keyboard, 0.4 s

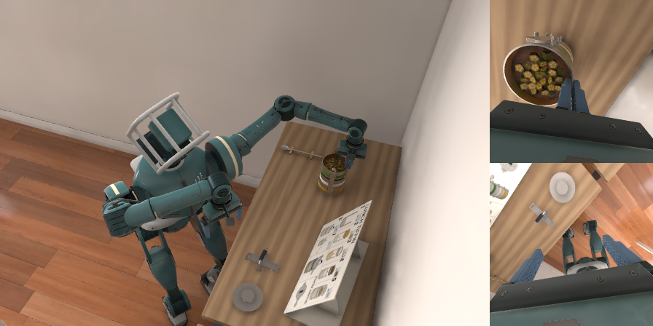R -84 1200 821, 0 100 0, -83 0 -55, 110. L 420 1375 1239, -1 100 -1, 96 1 -26, 4. Base. Camera 1527, -1 74 67, 100 1 0

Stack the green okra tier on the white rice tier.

L> f9 x4
